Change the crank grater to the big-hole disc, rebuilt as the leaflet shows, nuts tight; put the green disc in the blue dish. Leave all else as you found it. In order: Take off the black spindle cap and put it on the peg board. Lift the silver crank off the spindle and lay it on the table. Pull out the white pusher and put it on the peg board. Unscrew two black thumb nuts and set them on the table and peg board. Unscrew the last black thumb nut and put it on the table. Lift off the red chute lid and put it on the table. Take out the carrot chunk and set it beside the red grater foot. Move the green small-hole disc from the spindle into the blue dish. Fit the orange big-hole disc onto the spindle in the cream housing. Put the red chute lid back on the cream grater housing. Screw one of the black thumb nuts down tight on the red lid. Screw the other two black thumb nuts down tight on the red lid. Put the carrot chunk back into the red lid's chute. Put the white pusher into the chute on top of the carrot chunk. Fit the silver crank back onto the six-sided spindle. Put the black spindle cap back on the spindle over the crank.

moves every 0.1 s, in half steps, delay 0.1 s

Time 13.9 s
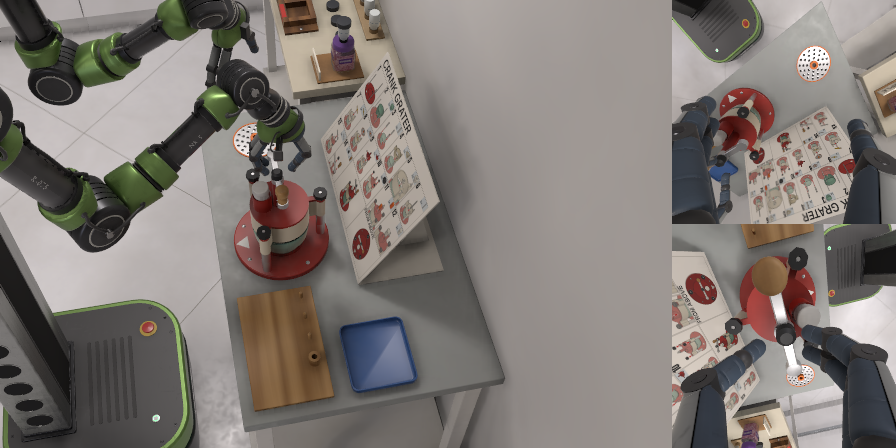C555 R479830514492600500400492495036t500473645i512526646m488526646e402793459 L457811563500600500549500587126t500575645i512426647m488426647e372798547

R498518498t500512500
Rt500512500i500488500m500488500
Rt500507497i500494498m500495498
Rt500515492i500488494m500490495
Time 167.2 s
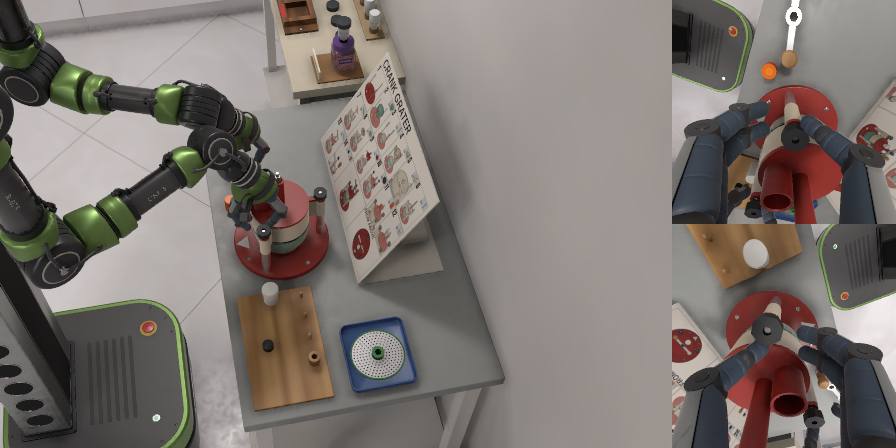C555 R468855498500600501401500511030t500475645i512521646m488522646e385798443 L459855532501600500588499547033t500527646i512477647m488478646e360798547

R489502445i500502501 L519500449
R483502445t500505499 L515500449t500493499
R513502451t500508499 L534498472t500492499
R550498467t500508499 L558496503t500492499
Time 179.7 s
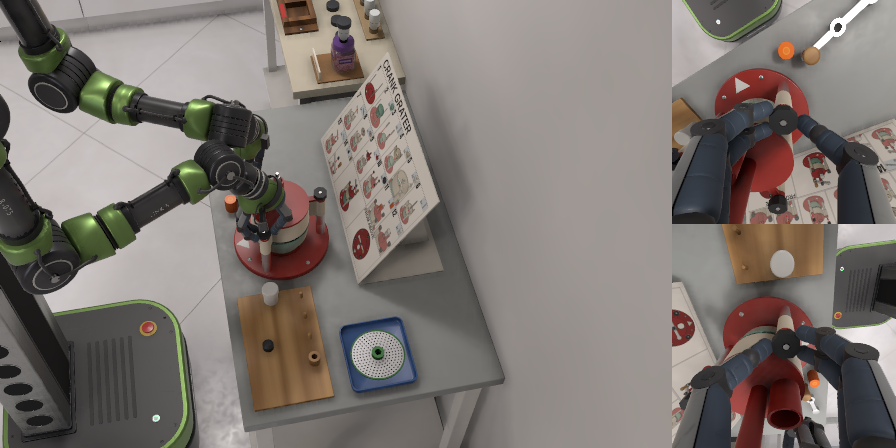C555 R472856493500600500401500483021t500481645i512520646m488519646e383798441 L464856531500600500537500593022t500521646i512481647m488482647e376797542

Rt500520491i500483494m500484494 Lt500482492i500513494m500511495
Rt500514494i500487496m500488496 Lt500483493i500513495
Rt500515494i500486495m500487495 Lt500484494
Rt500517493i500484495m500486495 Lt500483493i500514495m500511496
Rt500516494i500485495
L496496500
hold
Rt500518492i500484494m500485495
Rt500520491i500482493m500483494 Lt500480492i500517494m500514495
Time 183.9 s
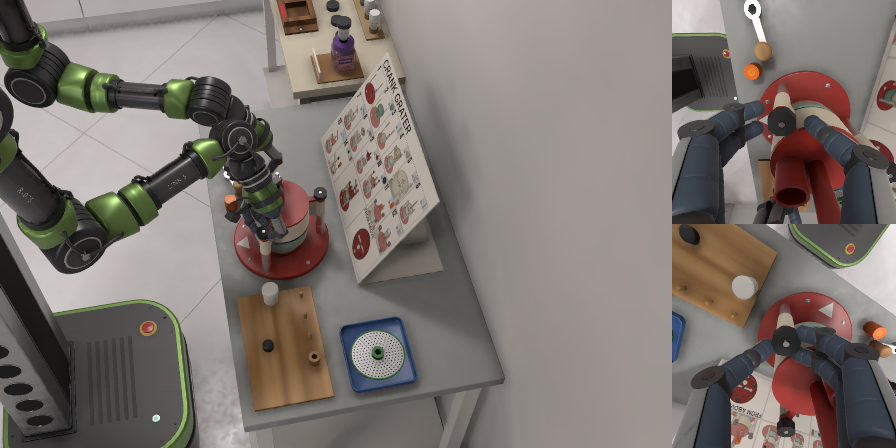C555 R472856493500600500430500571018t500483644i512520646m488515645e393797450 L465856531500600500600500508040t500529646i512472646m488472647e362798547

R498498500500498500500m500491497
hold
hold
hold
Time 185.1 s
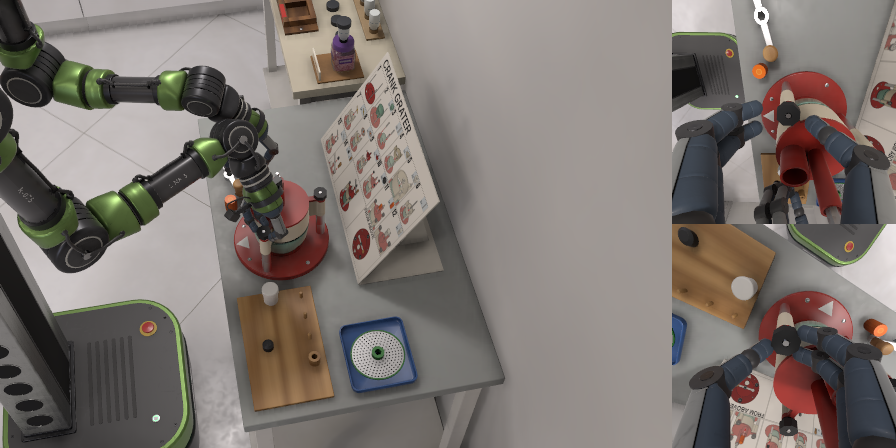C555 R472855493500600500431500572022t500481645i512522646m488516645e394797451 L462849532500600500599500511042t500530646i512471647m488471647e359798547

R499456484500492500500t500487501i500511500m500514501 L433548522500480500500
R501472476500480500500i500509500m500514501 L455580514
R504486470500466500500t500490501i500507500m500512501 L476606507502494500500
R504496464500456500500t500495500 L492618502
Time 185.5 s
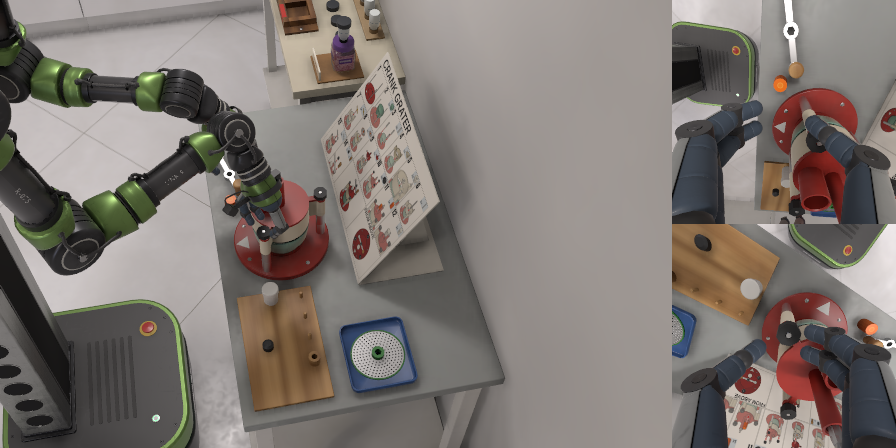C555 R472848491500600500428500569041t500471645i512530647m488526646e392797449 L451855536500600499597500523043t500530646i512471647m488471647e349798549

R502500458500452500500 L496616500
R503502454500452498500 L498594498
R501504454500452498500m500501500 L498568500
R500506456500452498500 L498538500
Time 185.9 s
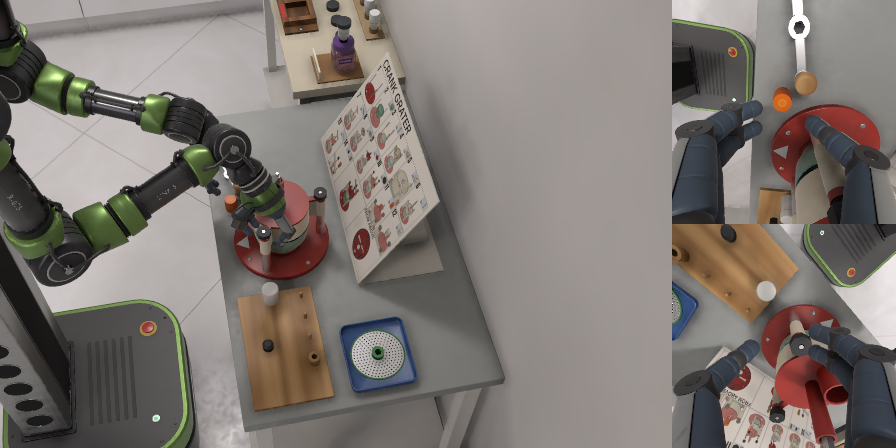C555 R473848485499600500413499549049t500466645i512533646m488532646e387798444 L450874536499600500597501524043t500531646i512471647m488471647e351798549

R502510460500452500500
R502516464500454500500
R502524468500458500500
R500544472500470498500
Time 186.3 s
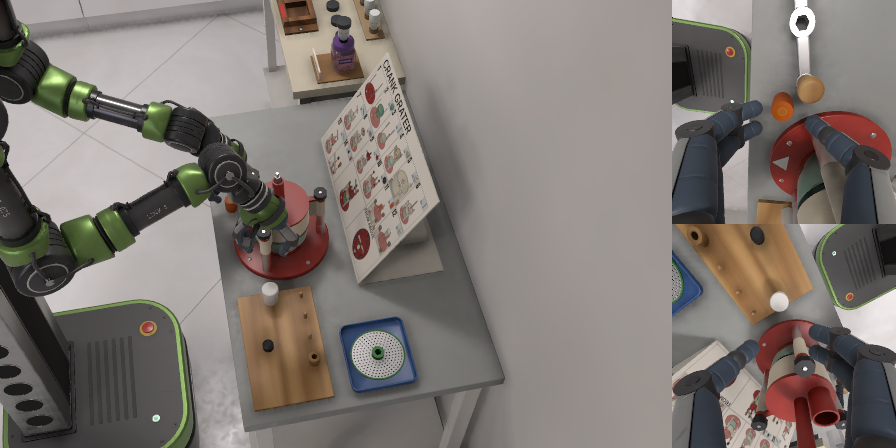C555 R473850478499600500402499520050t500466645i512533646m488533646e381798439 L450879536500600500597500524043t500531646i512471647m488471647e352798549

R499566476
R499592484
R498604492
R498596498500500500500
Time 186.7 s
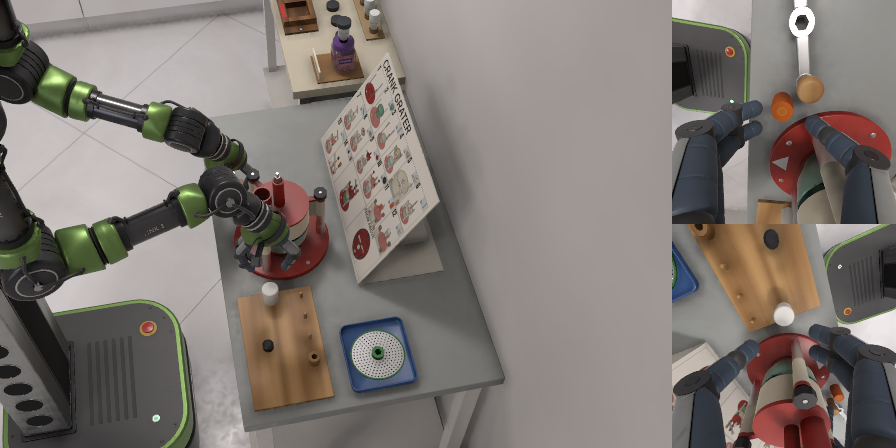C555 R474860474500600500401500510050t500466645i512533646m488533646e379798438 L450879536500600500597500524043t500531646i512471647m488471647e352798549

R498574500
R498542500
hold
hold
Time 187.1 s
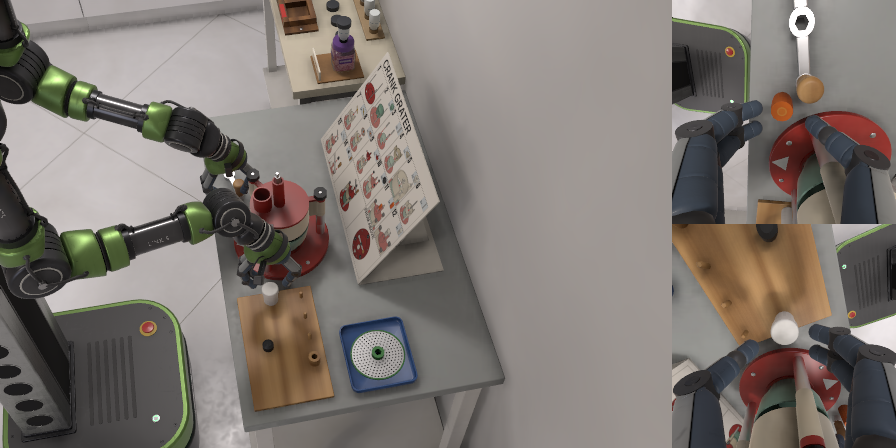C555 R474874474499600500401499510050t500466645i512533646m488533646e381798439 L450879536500600500597500524043t500531646i512471647m488471647e352798549

R498500500
hold
hold
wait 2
L500500500
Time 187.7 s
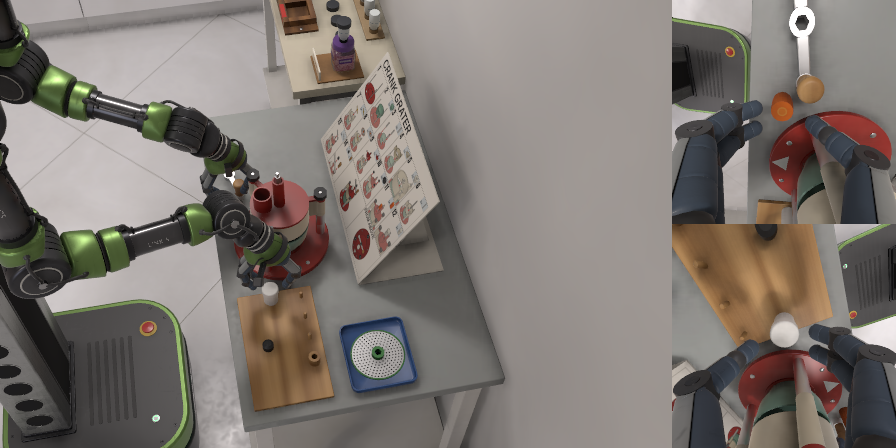C555 R474874474500600500401500510050t500466645i512533646m488533646e381798439 L450879536500600500597500524043t500531646i512471647m488471647e352798549

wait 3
R498512500 L498512500
R500526500t500504500i500496500m500496500 L496526500t500495500i500504500m500505500
R500538500t500512500i500488500m500488500 L496538500t500488500i500512500m500513500
R500538498t500512500 L498538500t500488500
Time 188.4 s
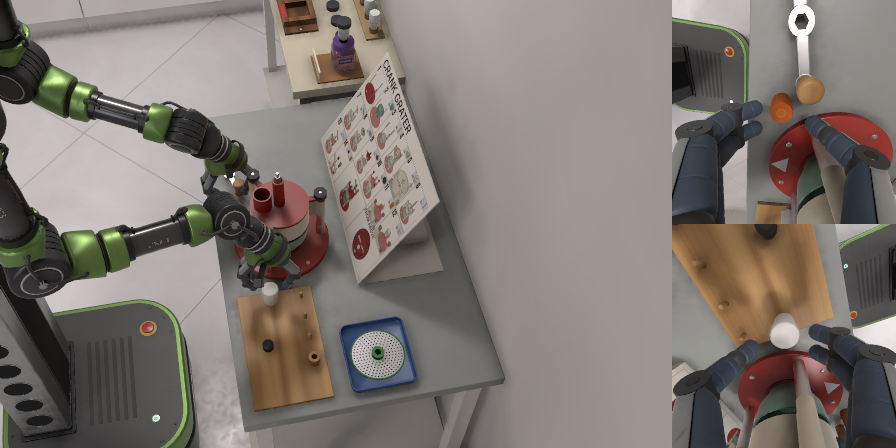C555 R474876474500600500401500510049t500466645i512532646m488532646e381798440 L450881536500600500597500523042t500530646i512471647m488471647e352798549

R498528498t500501500i500499500m500499500 L498526500t500498500i500501500m500502500
Rt500505499i500496499m500496499 Lt500494498i500504499m500505498
R498504500t500501500i500499500m500499500 Lt500491497i500506498m500507498
Rt500506499i500495499m500495499 Lt500489497i500509498m500509498
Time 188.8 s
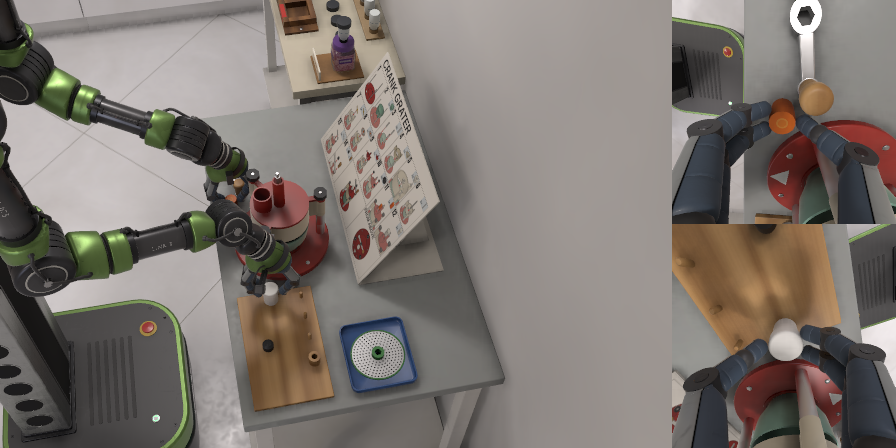C555 R474881474500600500401499510033t500474645i512525646m488525646e383798440 L450886536500600500597500524024t500521645i512479647m488480647e354798548

Rt500508498i500494499m500494499 L498500500m500508498
Rt500510497i500493498m500493498 Lt500494498i500505499m500506498
Ri500493498 L500490500t500495498i500504499m500505498
Ri500492498m500493498 L498470500
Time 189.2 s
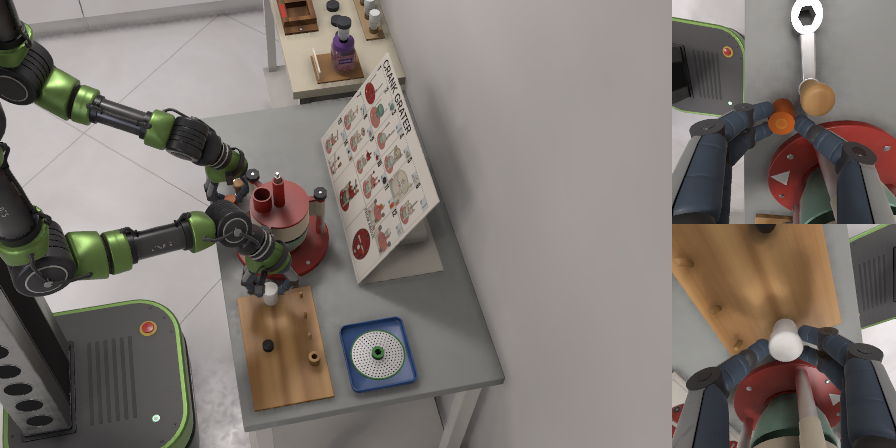C555 R474881474500600500401500510027t500478645i512522646m488522646e383798440 L450886536500600500597500523018t500518645i512482646m488483646e354798548

L498440500
L498406498
Ri500493498 L500380498
L502364494
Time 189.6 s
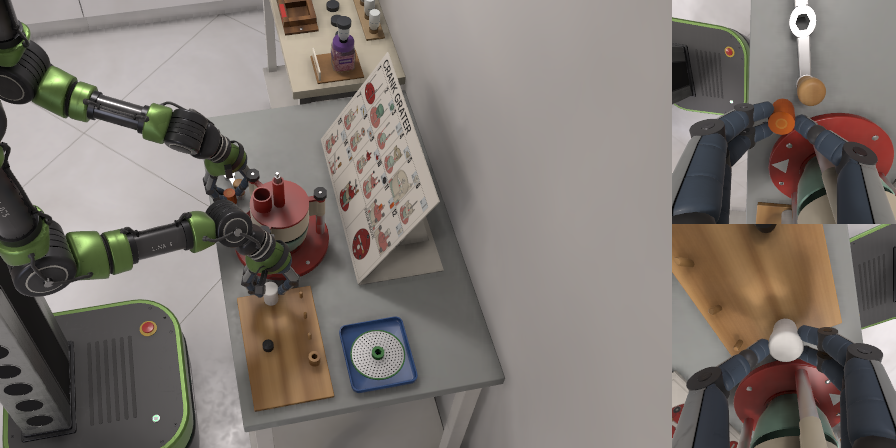C555 R474881474500600500401500510026t500479645i512522646m488522646e383798440 L450878536500600500597500524019t500518645i512481646m488482646e351798549

L509368488t500493498i500505498m500506498
L513386481t500492498i500506498m500507498
L517412477500490502500
L519434475500474502500
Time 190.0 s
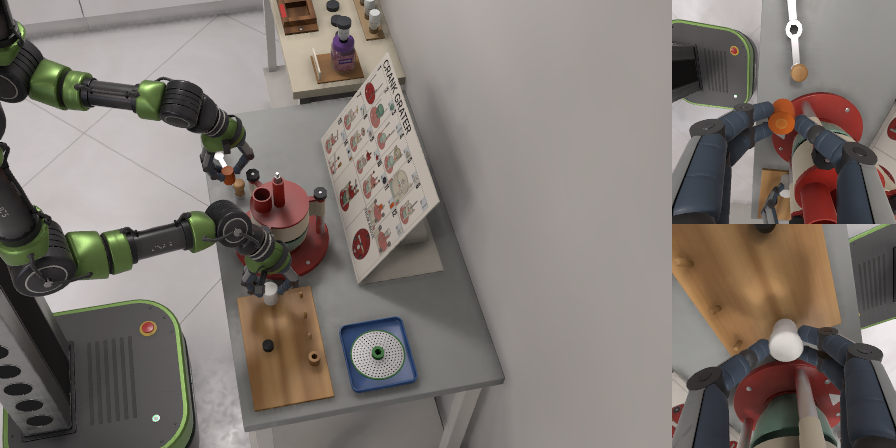C555 R474881474500600500401500510026t500479645i512522646m488522646e383798440 L451855534500600500597500524018t500517645i512482646m488482646e350798549

R498498500 L522448473500460500500t500495498i500504499m500505498
L524456471500452500500
L526462467500450500500
L528466465500450500500
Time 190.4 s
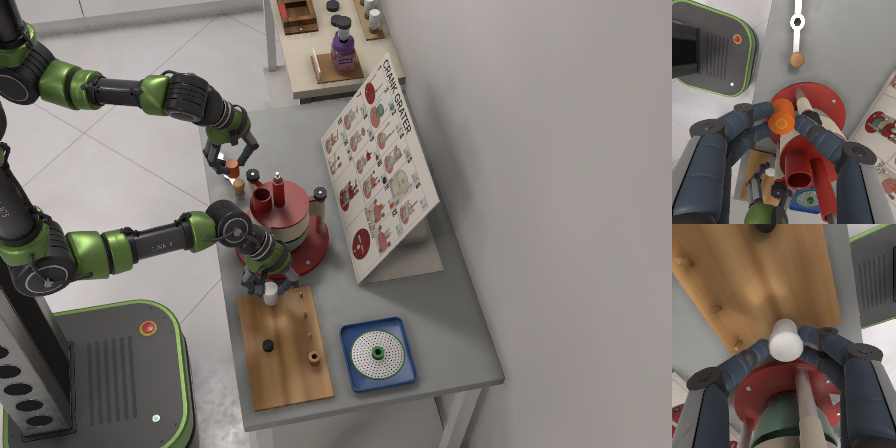C555 R474881474500600500401500510026t500479645i512522646m488522646e383798440 L455847531500600500591500541019t500518645i512482646m488482646e356798548

L530468462500450500500
L532468460500450500500
L534470458500450500500
L534472458500450500500
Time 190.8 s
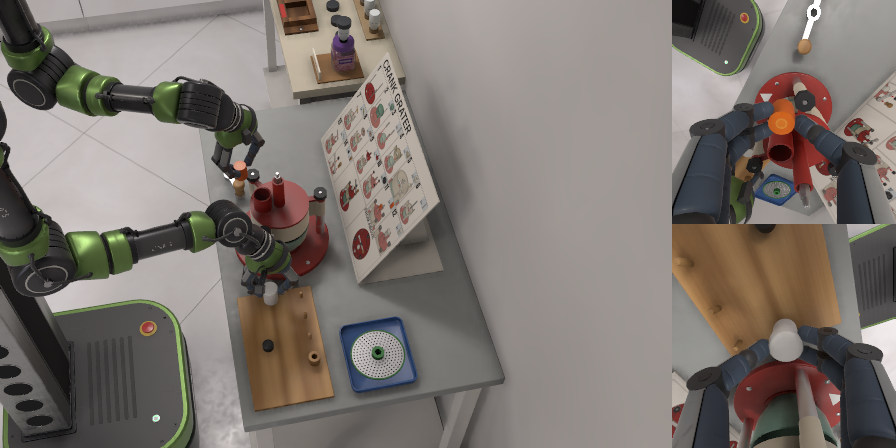C555 R474881474500600500401500510026t500479645i512522646m488522646e383798440 L460842525500600500576500565019t500518645i512482646m488482646e367798544

L534474460500450500500
L530476462500450500500
L528482465500454502500
L524490469500460502500
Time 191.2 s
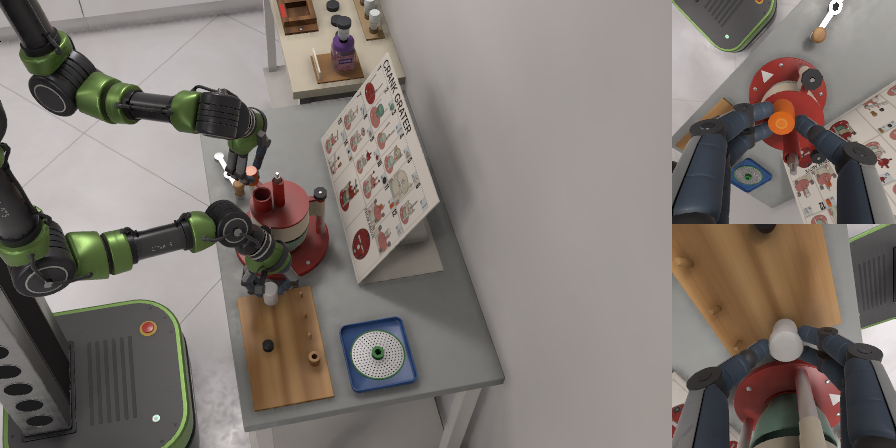C555 R474881474500600500401500510026t500479645i512522646m488522646e382798440 L466837517500600500552500586019t500518645i512482646m488482646e381795537

L519504475500470500500
L513520483500482500500
L507528488
hold
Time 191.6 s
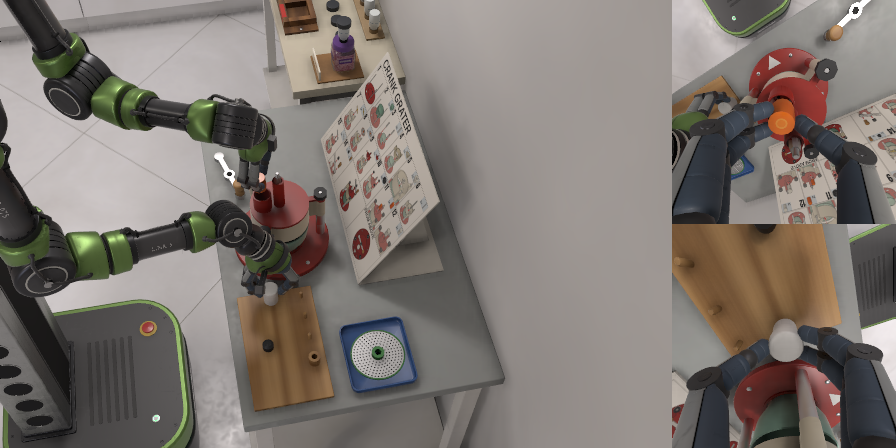C555 R474881474500600500401500510026t500479645i512522646m488522646e382798440 L470839513500600500537500593019t500518645i512482646m488482646e386794534

hold
hold
hold
L496510502
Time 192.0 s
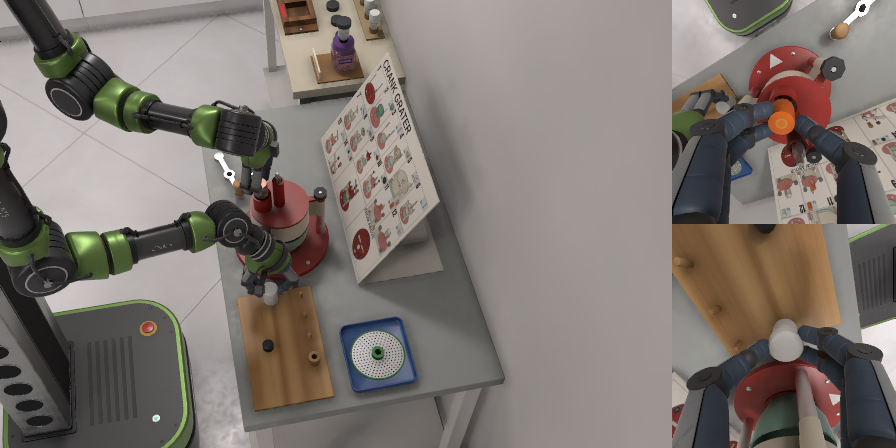C555 R474881474500600500401500510026t500479645i512522646m488522646e382798440 L470840512500600500536500593019t500518645i512482646m488482646e386793534

L496520502
L496528502
L496530502
L496522502
